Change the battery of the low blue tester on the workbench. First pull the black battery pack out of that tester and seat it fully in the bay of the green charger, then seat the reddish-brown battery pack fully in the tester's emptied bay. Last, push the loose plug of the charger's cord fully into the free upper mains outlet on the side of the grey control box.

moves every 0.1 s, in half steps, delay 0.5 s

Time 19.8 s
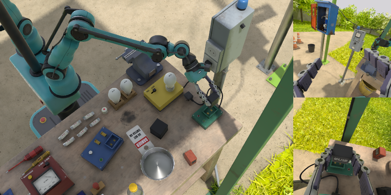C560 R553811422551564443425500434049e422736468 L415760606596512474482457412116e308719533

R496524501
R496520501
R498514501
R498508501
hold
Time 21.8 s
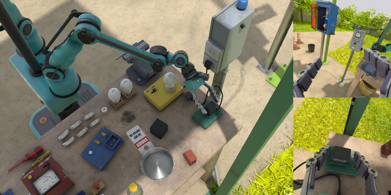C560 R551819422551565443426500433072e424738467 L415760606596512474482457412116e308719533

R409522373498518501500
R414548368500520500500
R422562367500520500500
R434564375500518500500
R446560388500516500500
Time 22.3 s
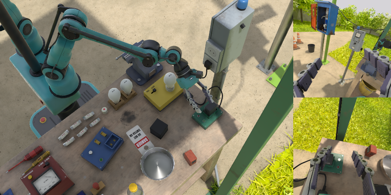C560 R539807409549565441423500436062e411730465 L414760606596512474481457412116e308719533

R461546415
R474530441
R486514469
hold
hold
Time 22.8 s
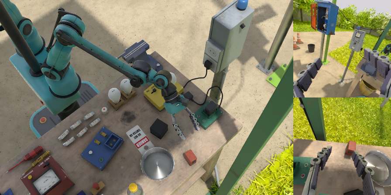C560 R524819382541565435415500447062e412731457 L415760606596512474481457412116e308719534

hold
R499500496500502500494
R502504493
R507514486
R511522480
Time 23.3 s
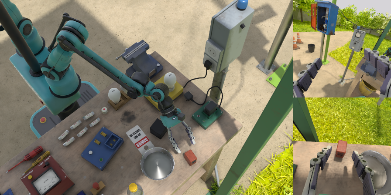C560 R521824374539565435414500449062e413733453 L415760606596512474482457412116e308719534

R514532474498500499500
R517536469
R515536469
R514532474
R509524481
R505514486
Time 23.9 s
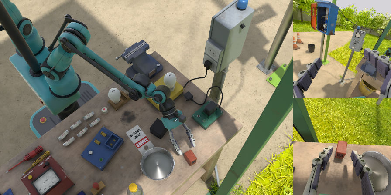C560 R523828371538565434414500449056e417736451 L415760606596512474482457412116e308719534

R502506493
R499500496
hold
R496496499500502500462
hold
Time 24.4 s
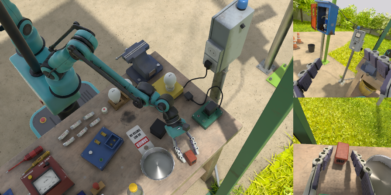C560 R526835366539564433414500449056e422741447 L415760606596512474482457412116e308719534

hold
hold
hold
hold
hold
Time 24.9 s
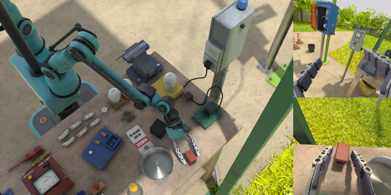C560 R526836365538564433413500450053e423742447 L415760606596512474482457412116e308719534

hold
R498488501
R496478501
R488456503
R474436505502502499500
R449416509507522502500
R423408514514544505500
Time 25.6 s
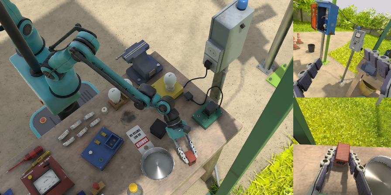C560 R526835365538564433413500450033e423742447 L415760606596512474482457412116e308719534

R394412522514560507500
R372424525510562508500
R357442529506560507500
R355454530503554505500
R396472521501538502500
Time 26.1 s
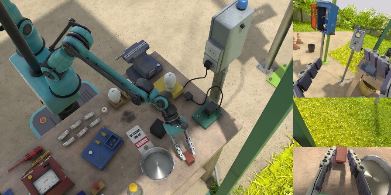C560 R518821367528568432407501463034e415735451 L414760606596512474482457412116e308719534

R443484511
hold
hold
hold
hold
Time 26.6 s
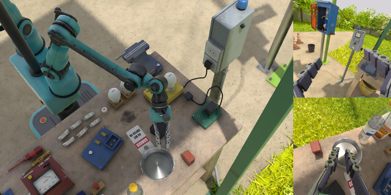C560 R493811372501572430400499497018e403727457 L414760606596512474481457412116e308719534

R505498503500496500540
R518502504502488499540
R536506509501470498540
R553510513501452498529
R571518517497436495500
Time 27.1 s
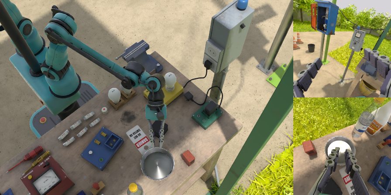C560 R491811373498571430400498500018e403727458 L415760606596512474482457412116e308719534

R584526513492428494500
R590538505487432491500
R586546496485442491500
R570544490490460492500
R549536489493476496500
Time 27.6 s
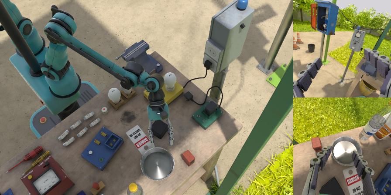C560 R500813375515572432403499477062e402727458 L415760606596512474482457412116e308719534

R525520493497488497500
hold
hold
hold
hold
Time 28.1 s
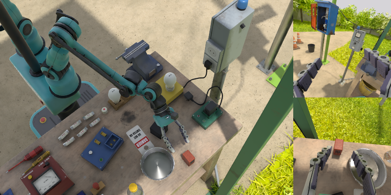C560 R517823374544565437418500442062e408730454 L415760606596512474482457412116e308719534

hold
R499500496500500500494
R502504493
R509514485
R513522480
R518532473500502500500
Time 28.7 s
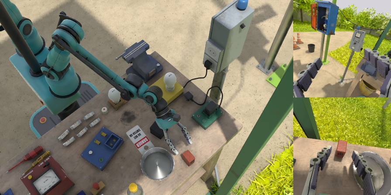C560 R518824374545564438419500441062e409731453 L415760606596512474482457412116e308719534

R521536470
R519538470
R518534475
R511524480
R507514488
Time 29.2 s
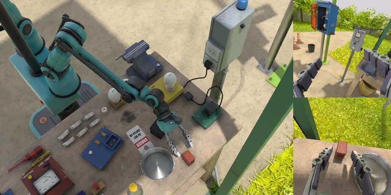C560 R521829370545564438419500442056e413734450 L415760606596512474481457412116e308719534

R502506493
hold
hold
R496496499500500500462
hold
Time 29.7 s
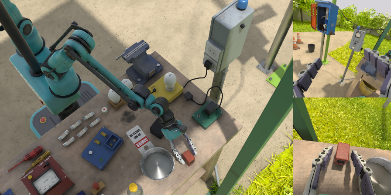C560 R524835365544564438419500442056e419739446 L415760606596512474482457412116e308719534

hold
hold
hold
hold
hold
hold
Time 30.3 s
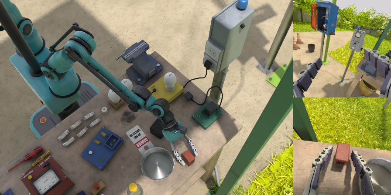C560 R524836365544564438419500442056e420740446 L415760606596512474482457412116e308719534

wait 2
R498488501
R496478501
R488458503
R477438506502504499500
R453418510509522504500
R427410515517546508500
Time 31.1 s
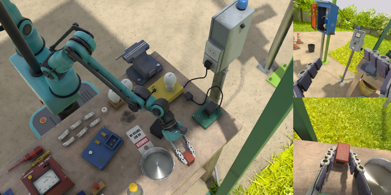C560 R524836365544564437419500442033e420740446 L415760606596512474482457412116e308719534

R400412520517560510500
R377422526515566509500
R359438529508564506500
R349450531503564505500
R345462532500562506500
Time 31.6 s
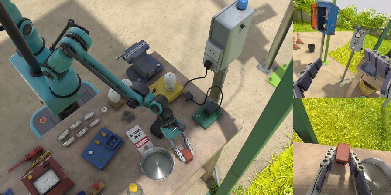C560 R520826366540567437415500447033e413733450 L415760606596512474482457412116e308719534

R344468535497560505500
R344472535495560503500
R342474535493560504500
R342472535488560503500
R346470534486560504500
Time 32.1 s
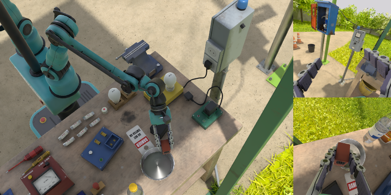C560 R493812372506574433401499490033e400726458 L415760606596512474482457412116e308719534

R359470531484558502500
R377472526484550502500
R408476520488534503500
R436482515
R465488507
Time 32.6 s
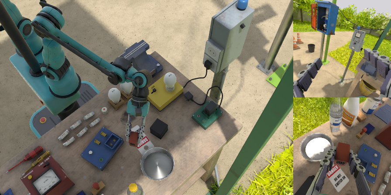C560 R458806380473570434407498536033e388721464 L415760606596512474482457412116e308719534

hold
hold
hold
R499506502
R499520504
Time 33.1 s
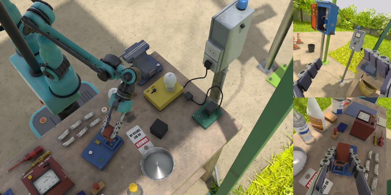C560 R440802384457565437417500556033e381720467 L415760606596512474482457412116e308719534

R502542506
R503562505
R503574505
R502576506
R499566504
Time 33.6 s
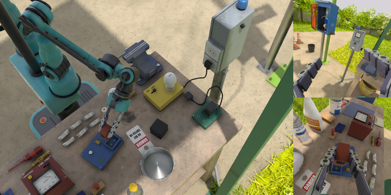C560 R439803384457564437417500556033e381720467 L415760606596512474482457412116e308719534

R499552504
R499538502
R499530502
R498524501
R498520501
